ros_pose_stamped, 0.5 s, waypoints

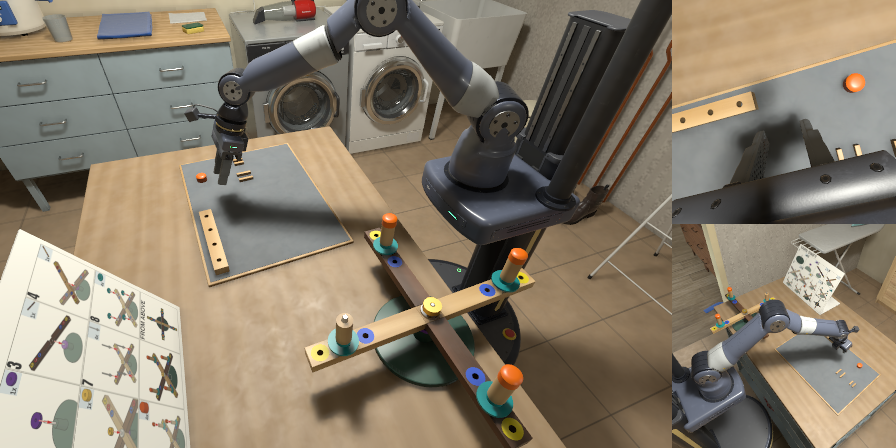R 692 -185 92, 34 3 -94, 9 -100 0, 41. Base. Camera 696 637 636, -26 -69 -67, -94 34 2
pose: {position: {x: 0.6921, y: -0.1845, z: 0.0917}, orientation: {x: -0.984, y: -0.042, z: -0.173, w: 0.008}}
gripper: {position: 0.0405}
base: {forward: 0.0000, left: 0.0000, turn_left: 0.000}

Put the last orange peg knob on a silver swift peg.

pose: {position: {x: 0.7401, y: -0.2992, z: 0.0537}, orientation: {x: -0.983, y: -0.042, z: -0.176, w: 0.007}}
